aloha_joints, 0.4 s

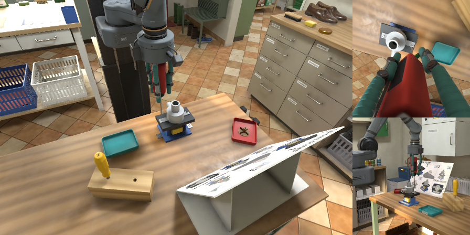R joints -28 44 23 117 -10 49 92, 502 2 229, -2 4 -100, 85 -52 -4, 49. Torso joints 851. Base. Camera 1006 -186 637, -64 32 -70, 43 90 2
[-0.496, 0.760, 0.397, 2.040, -0.181, 0.858, 1.599, 0.38, 0.851, 0.000, 0.000, 0.000]

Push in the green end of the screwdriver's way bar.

[-0.472, 0.735, 0.365, 1.994, -0.211, 0.951, 1.577, 0.30, 0.851, 0.000, 0.000, 0.000]
